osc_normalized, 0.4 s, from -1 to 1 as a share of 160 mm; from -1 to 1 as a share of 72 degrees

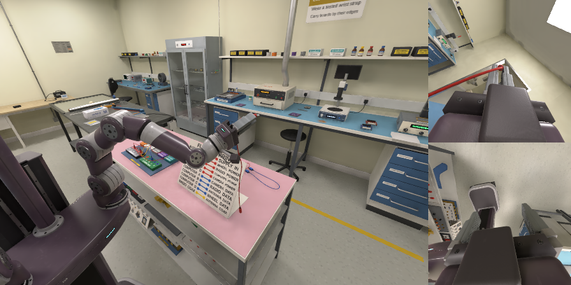R 310 -274 217, 0 0 -100, 0 -100 0, 94. L 605 372 557, 64 63 43, 3 -58 81, 11. Base. Camera 688 -196 773, -32 82 -47, 94 34 -3

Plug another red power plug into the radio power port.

[0.000, 0.000, 0.000, 0.000, 0.000, 0.000, -1.00, -0.044, -0.161, 0.013, 0.374, 0.165, 0.041, 1.00, 0.000, 0.000, 0.000]
